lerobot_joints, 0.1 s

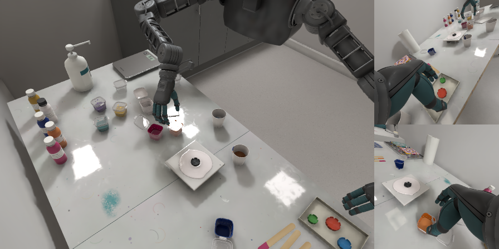R joints 73 31 -81 97 -129 60 -116, 590 -3 105, -4 24 -97, 98 20 1, 66, tips 15 6 125, 21 87 126, 4 87 125, -13 87 122. L joints 42 63 -12 48 91 -92 -64, 503 642 122, -9 -12 -99, -78 62 -1, 66, tips 15 -6 125, 21 -87 125, 4 -88 125, -12 -88 122. Torso joints 338. Base. Camera 1065 478 787, -51 -44 -74, -65 76 0
{"right_j1.pos": 73.0, "right_j2.pos": 31.2, "right_j3.pos": -81.5, "right_j4.pos": 97.1, "right_j5.pos": -129.4, "right_j6.pos": 59.8, "right_j7.pos": -115.7, "right_grip.pos": 69, "right_thumb_x.pos": 15.1, "right_thumb_y.pos": 6.2, "right_thumb_z.pos": 124.5, "right_index_x.pos": 21.1, "right_index_y.pos": 87.0, "right_index_z.pos": 125.7, "right_middle_x.pos": 3.8, "right_middle_y.pos": 87.0, "right_middle_z.pos": 125.2, "right_ring_x.pos": -12.6, "right_ring_y.pos": 87.4, "right_ring_z.pos": 121.8, "left_j1.pos": 41.7, "left_j2.pos": 62.9, "left_j3.pos": -11.9, "left_j4.pos": 48.0, "left_j5.pos": 90.5, "left_j6.pos": -91.8, "left_j7.pos": -64.4, "left_grip.pos": 69, "left_thumb_x.pos": 15.4, "left_thumb_y.pos": -6.0, "left_thumb_z.pos": 124.6, "left_index_x.pos": 20.7, "left_index_y.pos": -87.3, "left_index_z.pos": 125.2, "left_middle_x.pos": 4.4, "left_middle_y.pos": -87.6, "left_middle_z.pos": 125.4, "left_ring_x.pos": -12.2, "left_ring_y.pos": -87.5, "left_ring_z.pos": 121.7, "t1.pos": 337.6, "forward.pos": 0.0, "left.pos": 0.0, "turn_left.pos": 0.0}

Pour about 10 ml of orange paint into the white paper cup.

{"right_j1.pos": 73.0, "right_j2.pos": 30.5, "right_j3.pos": -82.2, "right_j4.pos": 97.3, "right_j5.pos": -131.4, "right_j6.pos": 61.1, "right_j7.pos": -113.8, "right_grip.pos": 69, "right_thumb_x.pos": 15.2, "right_thumb_y.pos": 5.8, "right_thumb_z.pos": 124.6, "right_index_x.pos": 21.1, "right_index_y.pos": 86.9, "right_index_z.pos": 125.7, "right_middle_x.pos": 3.9, "right_middle_y.pos": 87.5, "right_middle_z.pos": 125.2, "right_ring_x.pos": -12.5, "right_ring_y.pos": 87.6, "right_ring_z.pos": 121.8, "left_j1.pos": 41.8, "left_j2.pos": 62.9, "left_j3.pos": -11.9, "left_j4.pos": 47.9, "left_j5.pos": 90.5, "left_j6.pos": -91.9, "left_j7.pos": -64.4, "left_grip.pos": 70, "left_thumb_x.pos": 15.5, "left_thumb_y.pos": -6.1, "left_thumb_z.pos": 124.6, "left_index_x.pos": 20.6, "left_index_y.pos": -88.1, "left_index_z.pos": 125.3, "left_middle_x.pos": 4.4, "left_middle_y.pos": -87.7, "left_middle_z.pos": 125.4, "left_ring_x.pos": -12.1, "left_ring_y.pos": -87.5, "left_ring_z.pos": 121.7, "t1.pos": 337.6, "forward.pos": 0.2, "left.pos": 0.0, "turn_left.pos": 0.0}
